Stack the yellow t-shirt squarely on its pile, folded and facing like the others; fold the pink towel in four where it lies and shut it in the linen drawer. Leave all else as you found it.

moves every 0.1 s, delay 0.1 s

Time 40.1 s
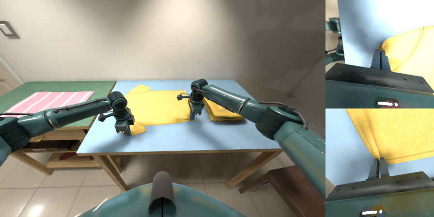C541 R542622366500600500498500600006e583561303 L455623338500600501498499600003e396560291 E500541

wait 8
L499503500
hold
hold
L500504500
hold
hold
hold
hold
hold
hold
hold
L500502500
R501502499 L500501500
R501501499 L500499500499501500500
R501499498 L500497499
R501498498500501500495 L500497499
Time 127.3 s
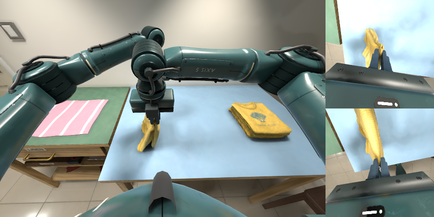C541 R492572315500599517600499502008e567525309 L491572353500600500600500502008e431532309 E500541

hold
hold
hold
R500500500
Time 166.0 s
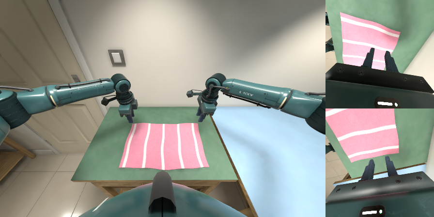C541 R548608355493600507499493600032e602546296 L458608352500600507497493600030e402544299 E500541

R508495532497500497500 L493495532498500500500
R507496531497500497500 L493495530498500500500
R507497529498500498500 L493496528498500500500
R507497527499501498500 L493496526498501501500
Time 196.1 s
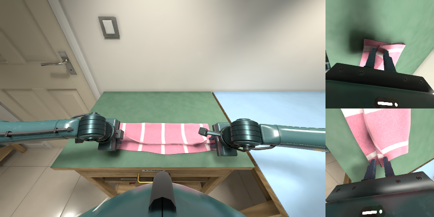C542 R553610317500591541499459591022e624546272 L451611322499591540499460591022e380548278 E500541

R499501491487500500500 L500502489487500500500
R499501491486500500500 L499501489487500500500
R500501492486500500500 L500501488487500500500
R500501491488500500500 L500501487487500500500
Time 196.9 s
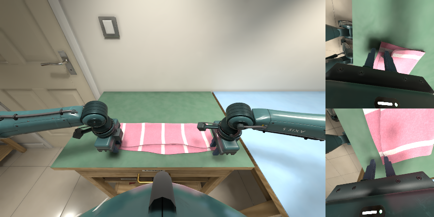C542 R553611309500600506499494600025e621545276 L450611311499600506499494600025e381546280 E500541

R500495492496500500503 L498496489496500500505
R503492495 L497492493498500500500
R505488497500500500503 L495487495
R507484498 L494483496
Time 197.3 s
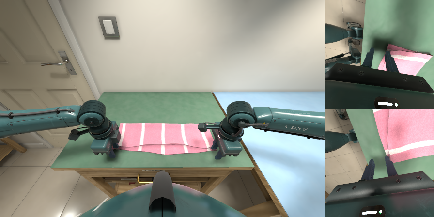C542 R554608305500600500499500600034e622543275 L449609306499600500499500600031e380545278 E500541

R507482498 L493482497500500500505
R508481499 L493482498
R507483499 L494483499
R505489500 L496489500
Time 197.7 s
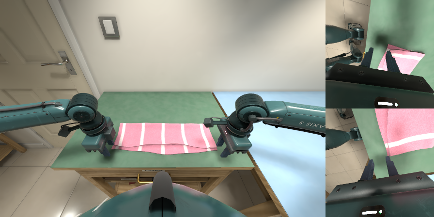C542 R556602305500600501498499600034e624541272 L447602305500600500499500600036e378542276 E500541

R502496500500500500503
hold
hold
hold
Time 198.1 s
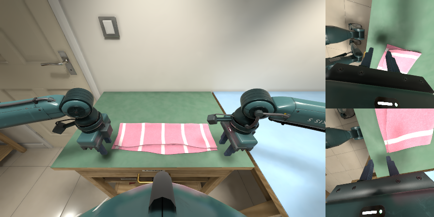C542 R557599305500600501498499600037e625540270 L446600305499600500499500600036e377541275 E500541

hold
R500500507499504500500 L508499501500496500500
R501500514499508500500 L515498503500492500500
R502500519500511500500 L520498504500490500500
R502499519500511500503 L521498504500490500503
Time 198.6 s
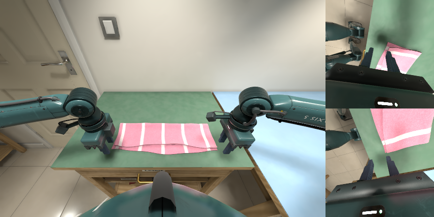C541 R558599307500600500504500600037e624540272 L449599306499600500493500600036e379541278 E500541

R501499520500512500500 L523498504500489499500
R501500520500513500500 L524498505500488499500e518496520
R501500521500514500500 L525498504500487500500e520495521
R501499521500514500503e493496510 L527498505500487500503e521498521
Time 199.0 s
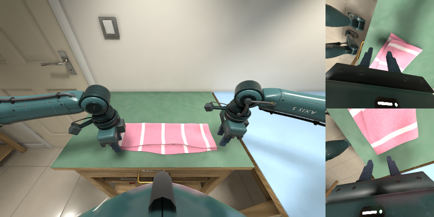C542 R558599317500600500524500597040e621540277 L460598308500600500475500597039e388540288 E500541

R502499521500514500500 L528498505500487500500
R501499521500514499500 L528498505500486500500
R501500520500515500500 L529499505500485499500
R501500520501516500503 L529499505500485499504
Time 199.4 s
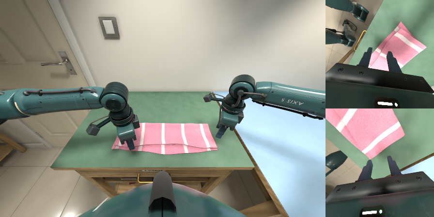C542 R559598326500600499543501590043e618539281 L471597310499600500457500590042e399541297 E500541

R501500519501517500500 L531499505500485499500
R501499518500517500500 L532499504500484500500
R501499517500517500500 L532500504501484500500
R500500516500517500504 L532500504501484500503
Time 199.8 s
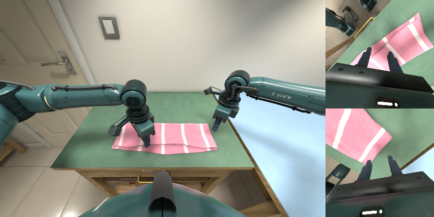C542 R559598333500600499564501577046e615539284 L484597312500600499437500578046e411541304 E500541

R500500514500517500500 L532500505500484499500
R500500512500517500500 L533500505500484499500
R501500511500517500500 L534500504501484499500e533497509
R500500510500518500500 L535500503502485499500
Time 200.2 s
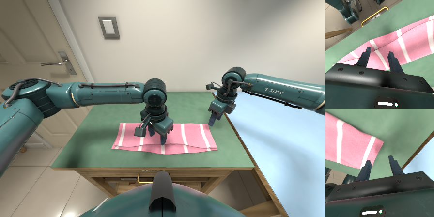C542 R559598339500600499581501558050e613540287 L498597314500600500421500561049e425542308 E500541

R499500508499517499500 L537500504502487499500
R497501506498516499503 L538501504502487499500
R495503505497516499500e492497508 L539503504502487499500
R493504505497516499500 L539504504502487499500
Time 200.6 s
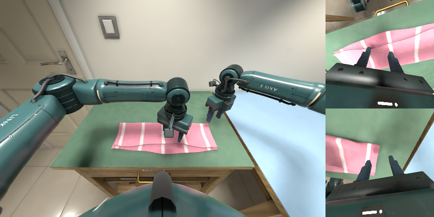C542 R559598342500600498592501539052e611540289 L512597315500600502411499546049e436541310 E500541

R492504505498516499500 L538504503502487499500
R491505503498515500500 L537504503502487499503
R491505502497515500500 L535504503502488499500
R492505502497514499500 L533504503502488499500
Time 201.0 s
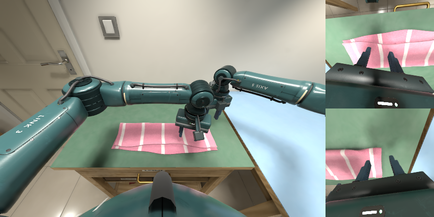C542 R556600344500600494598501518053e607540292 L527599316500600505404499528050e452542309 E500541

R493506501498511499500 L529505503502488499500
R495506500499507500500 L526505502502488499500
R496506500 L521505502502489499500
R496506500 L518505501502489499500e518498494
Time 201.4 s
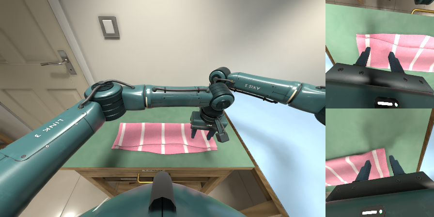C542 R553603344499600490600501501053e604541295 L541601318500600507400499509052e467544306 E500541

R496506500 L514506501501492499500e514498495
R496506500 L512506501501496499500e512503495
R496505501 L510506501e509506495
R497506500 L508508500e509505496
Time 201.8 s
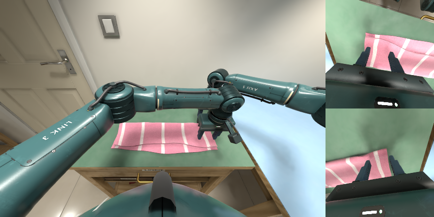C542 R551606344499600491600501501053e603542295 L547604318500600509400500499052e473545304 E500541

R498507500 L506510500500500500500e507504497
R498506500 L505509500
R498505500 L504508500
R499505500 L503508500
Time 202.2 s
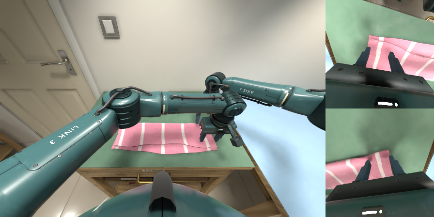C542 R550607344499600491600501501053e602543296 L549607318500600509400500499052e475546303 E500541

hold
R500501500
L500500500
hold
R500501500 L500501500
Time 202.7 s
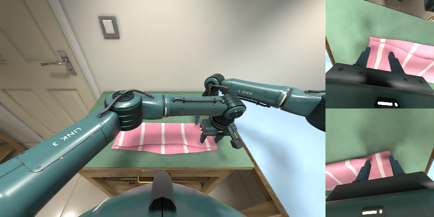C542 R550609344499600491600501501053e602544296 L550609318500600509400500499052e476547302 E500541

R500504500 L500504500
R499508500 L499508501
R499510500 L499510501
R499510499 L499510501
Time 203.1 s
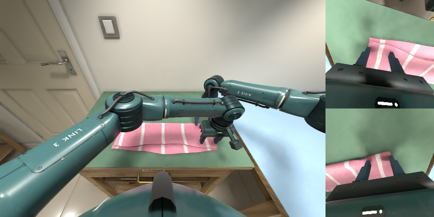C542 R549611344499600491600501501053e602545296 L550611318500600509400500499052e476549302 E500541

R500508499500500500497 L500508500
R501506500500500499509 L500506500
L500505500
R500502500500500500496 L500504501500500500494
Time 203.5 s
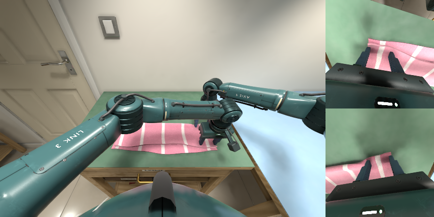C541 R549613344500600491600500501052e602546296 L550613318500600509400500499052e476550302 E500541

R500503500
R500504500
hold
R501504500500500500495 L500504500500500500496
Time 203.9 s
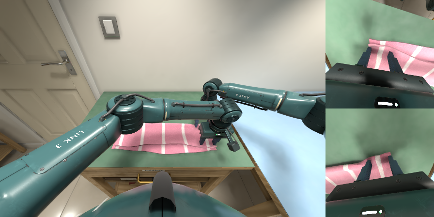C541 R549613344500600491600501501048e602546296 L550613319500600509400500499047e476550302 E500541

hold
R501504500500500500495 L501504500500500500495
hold
R500504500499500500495 L500504500499500500495
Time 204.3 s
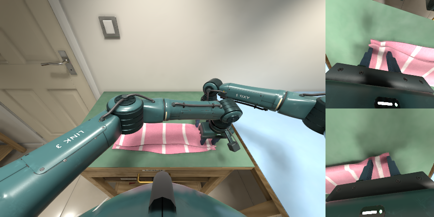C541 R549613344500600491600501501040e602546296 L550614319499600509400500499040e476550302 E500541

hold
R501505500500500500496 L500504500500500499495
hold
R501504500500501500494 L501504500500500500496
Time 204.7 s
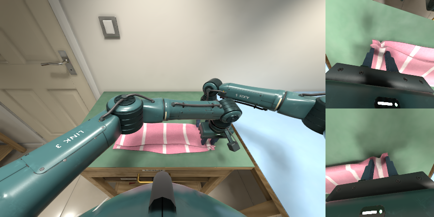C541 R549613344499600491600501501032e602546296 L550614319500600509400500499031e476550302 E500541

hold
R501505500499500500496 L501504500499500500495
hold
R501504500500500500494 L501504500500500499495
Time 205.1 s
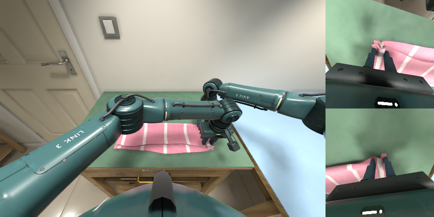C541 R549613344499600491600501501025e602546297 L550614319500600509400500499024e476550302 E500541

hold
R501505500500500500495 L500504500500500500495
hold
R501504500499500500493 L501504500499500500493
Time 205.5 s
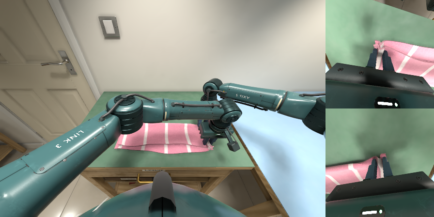C541 R549613344499600491600501501017e602546296 L550614319500600509400500498016e476550302 E500541

hold
R502505500500500499494 L501504500500500500493
R502505500500500499494 L500505500500501500493
R503505500 L500504500500501500494
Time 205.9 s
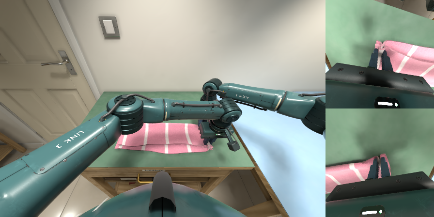C541 R549613344499600491600501501009e602546297 L550614319500600509400500498011e476550302 E500541

L500504500500500500494
L500505500500500500494
hold
L500504500
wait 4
R503504500
R503503500 L500503499
R503502500 L500501499
R502500500500500499500 L499499500499500500500
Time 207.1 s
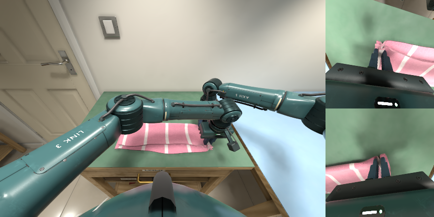C541 R549613344499600491600501501009e602546296 L550613319500600509400500499011e476550302 E500541

R502497501 L498497499
R501495501 L498495499
R499492501500500499500 L497493499
R497490501501500498500 L496492499
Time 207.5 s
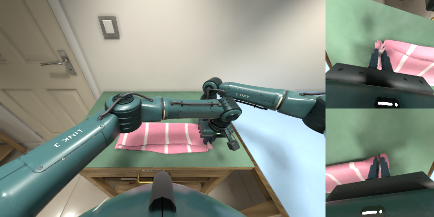C542 R549612344500600491600500501008e601545296 L549612318500600509400500499011e474549303 E500541

R493488501501500498500 L493489499500500498500
R490486500500500497500 L489485500500500497500
R484482501500500497500 L484482500499501497500
R480479501500499496500 L480480499499501497500
